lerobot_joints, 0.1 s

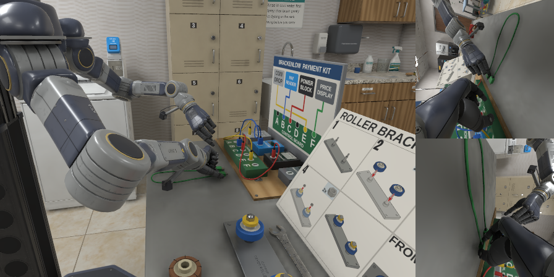R joints 56 65 -118 100 27 -9 -26, 506 -75 11, 76 9 -65, -7 100 6, 5, tips 13 33 124, 15 62 126, 6 44 74, -10 40 65, -21 39 59. L joints 52 59 -91 98 74 -44 -72, 522 71 70, 62 -9 -78, 14 99 0, 19, tips 15 -23 125, 15 -70 125, 7 -44 74, -10 -41 66, -22 -39 60. Torso joints 566. Base. Camera 264 -822 426, 25 90 -35, 96 -27 0
{"right_j1.pos": 56.3, "right_j2.pos": 65.2, "right_j3.pos": -118.5, "right_j4.pos": 99.5, "right_j5.pos": 26.9, "right_j6.pos": -9.5, "right_j7.pos": -26.2, "right_grip.pos": 5, "right_thumb_x.pos": 12.7, "right_thumb_y.pos": 32.6, "right_thumb_z.pos": 124.4, "right_index_x.pos": 15.1, "right_index_y.pos": 62.2, "right_index_z.pos": 126.2, "right_middle_x.pos": 6.3, "right_middle_y.pos": 43.5, "right_middle_z.pos": 74.1, "right_ring_x.pos": -9.5, "right_ring_y.pos": 40.4, "right_ring_z.pos": 65.4, "right_little_x.pos": -21.4, "right_little_y.pos": 39.1, "right_little_z.pos": 59.0, "left_j1.pos": 51.7, "left_j2.pos": 59.4, "left_j3.pos": -90.6, "left_j4.pos": 98.1, "left_j5.pos": 74.2, "left_j6.pos": -43.9, "left_j7.pos": -71.8, "left_grip.pos": 20, "left_thumb_x.pos": 15.3, "left_thumb_y.pos": -23.2, "left_thumb_z.pos": 124.7, "left_index_x.pos": 15.1, "left_index_y.pos": -70.4, "left_index_z.pos": 125.4, "left_middle_x.pos": 6.6, "left_middle_y.pos": -43.7, "left_middle_z.pos": 74.2, "left_ring_x.pos": -10.0, "left_ring_y.pos": -40.7, "left_ring_z.pos": 65.8, "left_little_x.pos": -21.5, "left_little_y.pos": -38.8, "left_little_z.pos": 59.7, "t1.pos": 565.7, "forward.pos": 0.0, "left.pos": 0.0, "turn_left.pos": 0.0}

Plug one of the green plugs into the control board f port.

{"right_j1.pos": 56.1, "right_j2.pos": 65.3, "right_j3.pos": -118.7, "right_j4.pos": 99.1, "right_j5.pos": 27.1, "right_j6.pos": -9.5, "right_j7.pos": -26.1, "right_grip.pos": 0, "right_thumb_x.pos": 17.5, "right_thumb_y.pos": 56.0, "right_thumb_z.pos": 115.6, "right_index_x.pos": 20.1, "right_index_y.pos": 37.5, "right_index_z.pos": 116.3, "right_middle_x.pos": 6.3, "right_middle_y.pos": 43.3, "right_middle_z.pos": 71.6, "right_ring_x.pos": -9.5, "right_ring_y.pos": 40.4, "right_ring_z.pos": 62.9, "right_little_x.pos": -20.4, "right_little_y.pos": 39.1, "right_little_z.pos": 56.6, "left_j1.pos": 51.7, "left_j2.pos": 59.4, "left_j3.pos": -90.5, "left_j4.pos": 98.1, "left_j5.pos": 74.2, "left_j6.pos": -44.0, "left_j7.pos": -71.7, "left_grip.pos": 20, "left_thumb_x.pos": 15.3, "left_thumb_y.pos": -23.2, "left_thumb_z.pos": 124.8, "left_index_x.pos": 15.0, "left_index_y.pos": -70.0, "left_index_z.pos": 125.4, "left_middle_x.pos": 6.6, "left_middle_y.pos": -43.8, "left_middle_z.pos": 74.4, "left_ring_x.pos": -10.0, "left_ring_y.pos": -40.7, "left_ring_z.pos": 65.9, "left_little_x.pos": -21.0, "left_little_y.pos": -38.9, "left_little_z.pos": 59.2, "t1.pos": 565.4, "forward.pos": 0.0, "left.pos": 0.0, "turn_left.pos": 0.0}
